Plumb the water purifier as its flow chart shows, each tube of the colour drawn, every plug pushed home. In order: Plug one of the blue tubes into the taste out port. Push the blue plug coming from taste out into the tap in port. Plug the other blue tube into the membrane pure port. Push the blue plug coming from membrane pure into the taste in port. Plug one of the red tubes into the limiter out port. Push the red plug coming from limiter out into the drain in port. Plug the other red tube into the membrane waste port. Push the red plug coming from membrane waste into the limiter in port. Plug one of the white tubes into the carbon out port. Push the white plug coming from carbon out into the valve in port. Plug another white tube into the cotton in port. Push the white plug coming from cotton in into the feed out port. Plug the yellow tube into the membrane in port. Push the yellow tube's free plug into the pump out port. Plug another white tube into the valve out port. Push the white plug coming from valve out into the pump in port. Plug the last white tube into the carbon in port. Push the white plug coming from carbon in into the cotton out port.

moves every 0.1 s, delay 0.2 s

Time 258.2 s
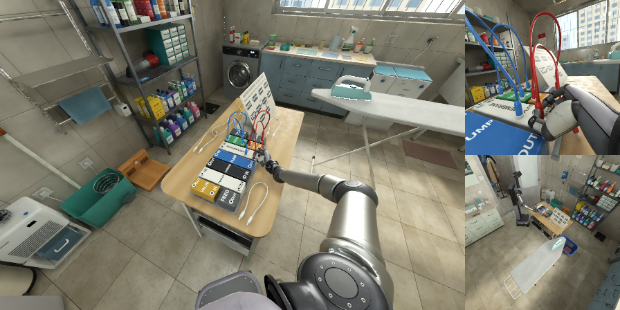C548 R529652390426548546540477589002t521529590i515549592m506538553r492536547e581593298 E482548

R497510495501499498500
hold
hold
hold
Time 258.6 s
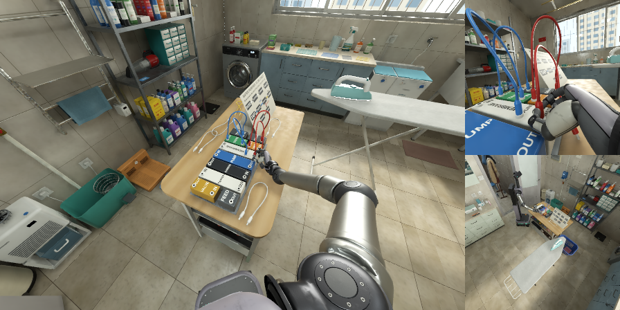C548 R529653389427548549540473587001t521530590i515550592m506538553r492536547e581594298 E482548

R497506496
hold
R498502497500500500500
R499499499t499518488i505479486
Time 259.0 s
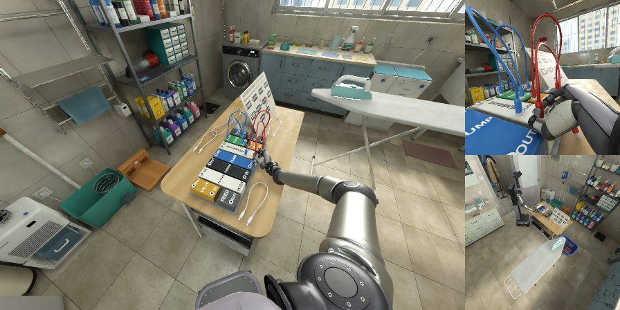C548 R529653389426548548539473588001t521531590i515550592m506538553r492536547e580594298 E482548

R499498499t499507496i502492496
Rt500499500i500501500
Rt500498500i500502500
Rt500497500i499503500
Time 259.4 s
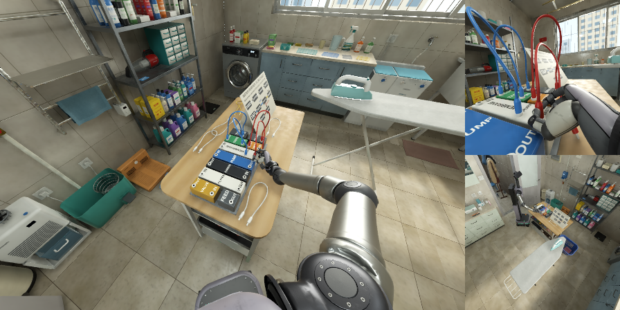C548 R529653388427548548539473588002t521530591i515550592m506538553r492536547e581594297 E482548

Rt500496500i499503500
Rt497494500i499505499m500499504r500499504
Rt495495500m500500505
Rt495497500i500502499m500500505r500499504
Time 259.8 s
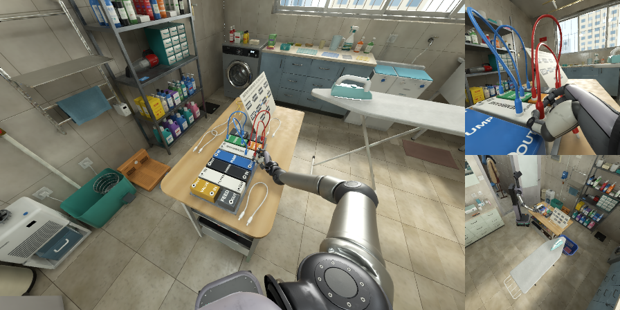C548 R529653388426548548539473588008t521526591i514554592m506538553r492536547e581593297 E482548

Rt496499500m500500505r500499504
R500499499t498498500i500501500r500499504
R504496497m500499503r500499503
R510493494t499499500m500499502
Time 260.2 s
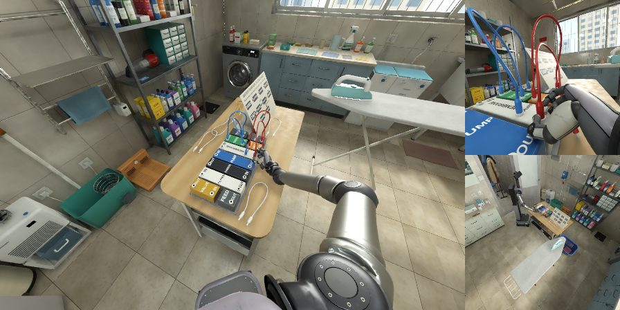C548 R529653388426548548539473588012t515522590i514557591m506538560r492534553e581594297 E482548

R518489491
R524486488
R524486488
R519489490
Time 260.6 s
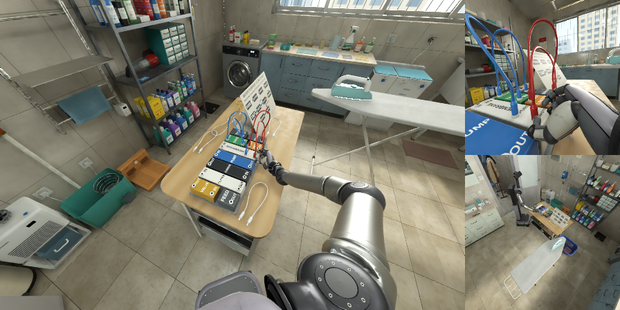C548 R533651387427548548540473588014t514521590i514558591m506537562r492534555e583592296 E482548

R510493494
hold
hold
hold
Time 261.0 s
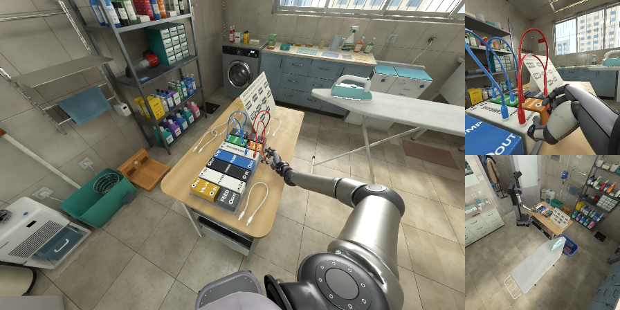C548 R539647384427548548539473588014t514521590i514558591m506537562r492534555e588588291 E482548

hold
B499495503
B496487510
B493476518
B490466525
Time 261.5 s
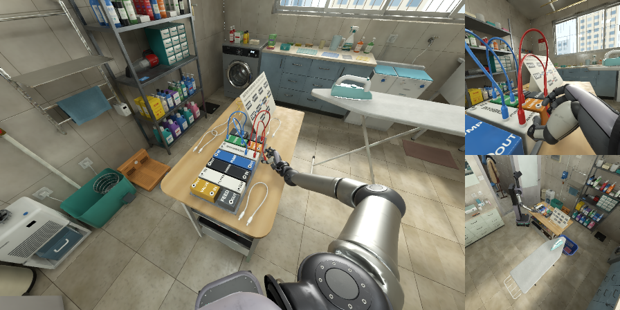C548 R539647384427548548539473588014t514521590i514558591m506537562r492534555e589588291 E482548

B487456531
B485448536
B484442541
B484437545
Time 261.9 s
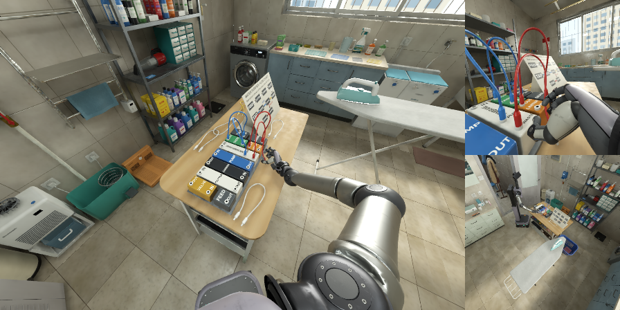C548 R539647384427548548539473588014t514521590i514558591m506537562r492534555e589588291 E482548

B483433548
B482431550
B481430550
B482431549
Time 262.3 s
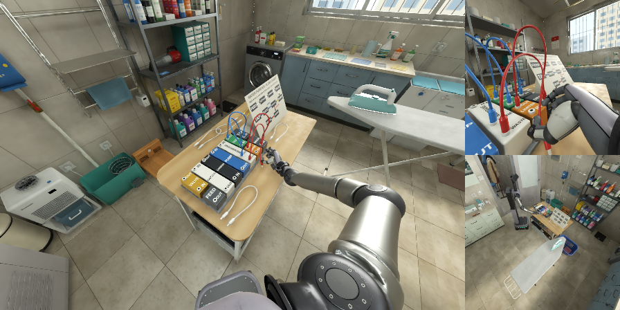C548 R539647384426548548539473588014t514521590i514558591m506537562r492534555e589588291 E482548

B483434547
B484438545
B484444541
B486451535
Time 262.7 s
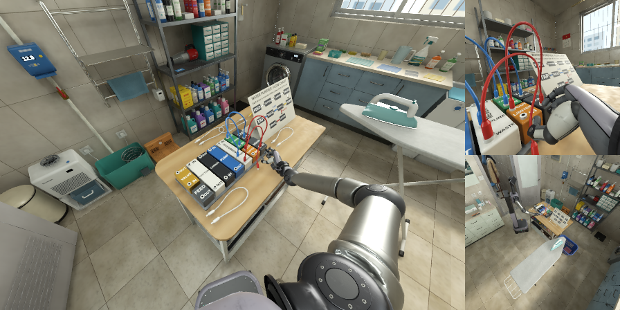C548 R539647384426548548539473588014t514521590i514558591m506537562r492534555e588588292 E482548

B488460529
B491468523
B494478516
B497488508
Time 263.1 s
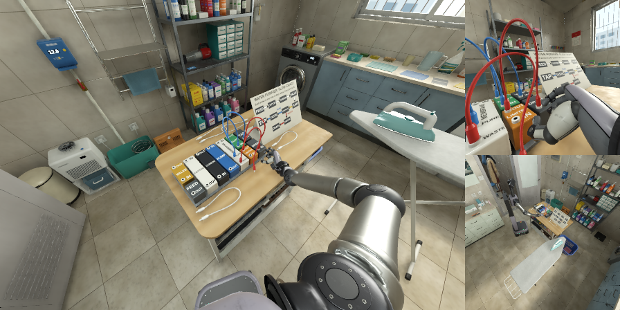C548 R538647384426548548539473588014t514521590i514558591m506537562r492534555e588588291 E482548

hold
hold
hold
hold
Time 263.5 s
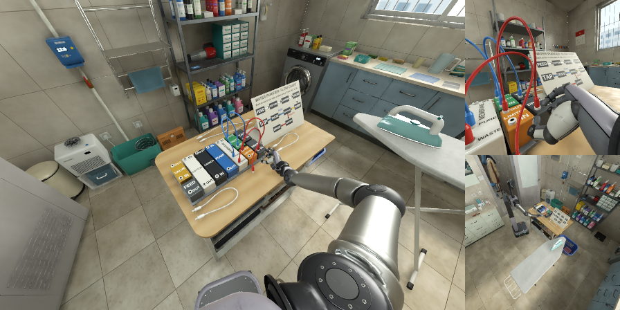C548 R538647384426548548539473588014t514521590i514558591m506537562r492534555e588588291 E482548

hold
R499499498498501500500
R497498496495502500500
R496498494490504500500
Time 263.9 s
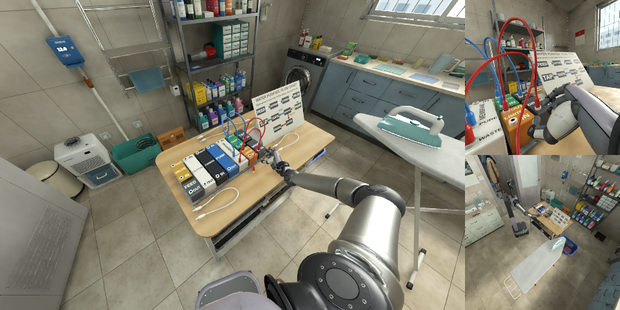C548 R539647384426548548539473588014t514521590i514558591m506537562r492534555e588588291 E482548

R495498493486506500500
R494498492482507500500
R493498492481507500500
R494498492480507501500
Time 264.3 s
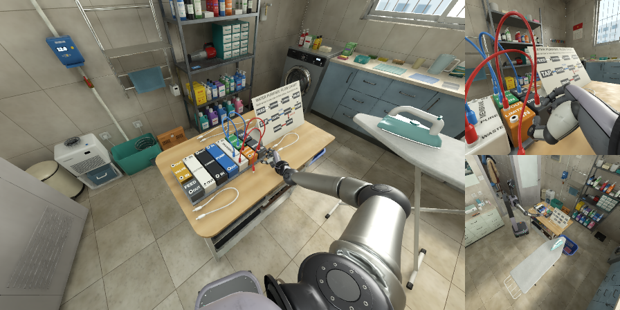C548 R538647382428552546543481588014t514521590i514558591m506537562r492534555e590586290 E482548

R494498492480507502500
R494498492480507502500
R494500491480507502500
R494507491481507502500
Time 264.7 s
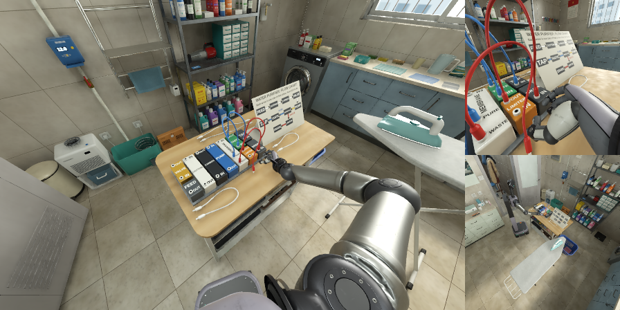C548 R536647380431561539551502586014t514521590i514558591m506537562r492534555e590580291 E482548

R495517491484506502500
R495530491488504502500
R496539492492503501500
R496537493
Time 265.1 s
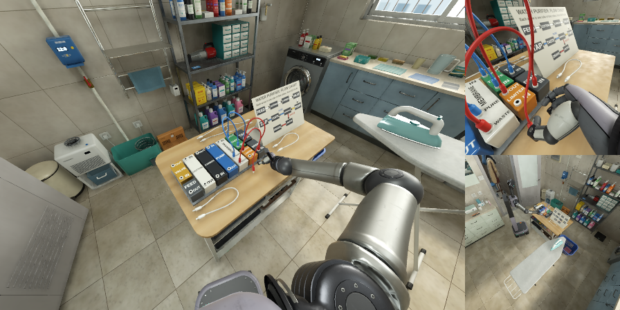C548 R535649377432567531557521579014t514521590i514558591m506537562r492534555e588575294 E482548

R496529495498501500500
R498517496
hold
R500501499
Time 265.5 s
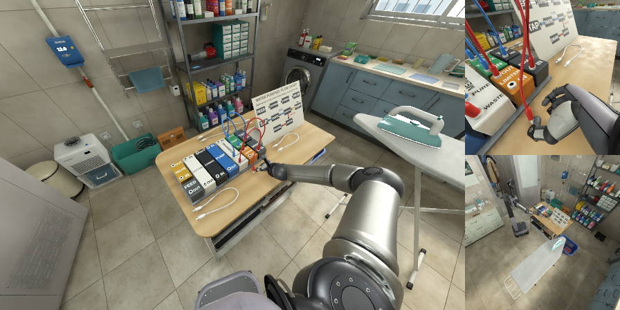C548 R533662374432568527559528576014t514521590i514558591m506537562r492534555e584579298 E482548

hold
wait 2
R496504504497501501500
R492509509494502501500
R488513514492502501500
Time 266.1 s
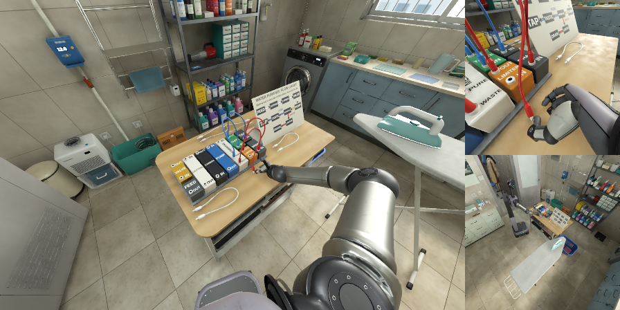C548 R533664374432568527559528576014t514521590i514558591m506537562r492534555e584580298 E482548

R486513515493502501500
R488510512
R491505508
R495502503
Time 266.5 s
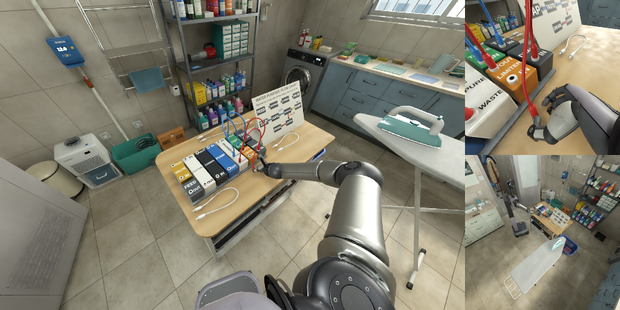C548 R530668377432569523560534572014t514521590i514558591m506537562r492534555e577580304 E482548

hold
hold
Rt500504500i500496500
Rt500505500i500495500
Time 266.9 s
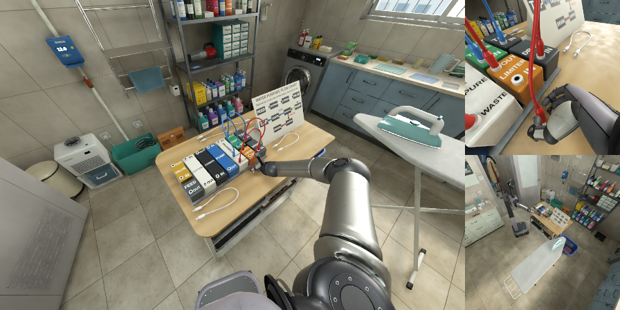C548 R528669380432569523560536571014t514521590i514558591m506537562r492534555e573580306 E482548

hold
Ri500495500
Ri500495500
Rt500502500i500495500
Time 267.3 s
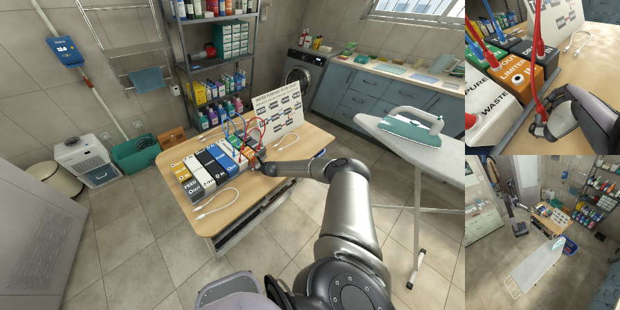C548 R528669380432569523560536571007t514525591i515553591m506537562r492534555e573580306 E482548

Rt500497500
Rt500500499i500499499
Rt501504498i501497498m500500498r500500498
Rt501507497i501496497m500500497
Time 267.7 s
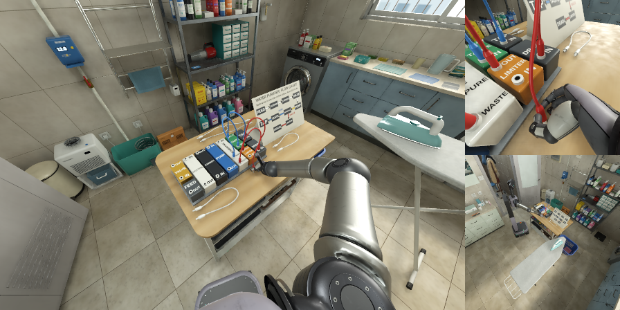C548 R528669380432569523560536571006t514524591i515549592m506537562r492534555e573580306 E482548

Rr500500497
Rt501506498i501494498m500500497
Rr500500498
Rm500500497r500500498
Rt501506498r500500498
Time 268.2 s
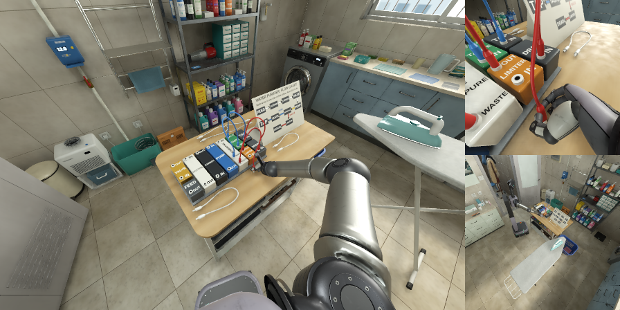C548 R528669380432569523560536571003t515527590i516549591m506537559r492534552e573580306 E482548

hold
Rt501508496i501493496m500500498r500501498
R499495499t501514493i502488493e502498499
R499490500t502517491i503485490m500501498e504496498
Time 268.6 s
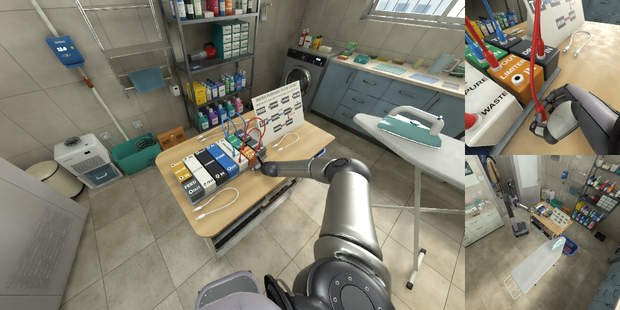C548 R528669380432569523560536571003t515527590i516548591m506537556r492534550e573580306 E482548

R499479501502499500500r500501499
R499468503504497501500t502517491i503484489m500501499r500501499
R498455506509495502500r500501499
R497447509512492503500m500500499
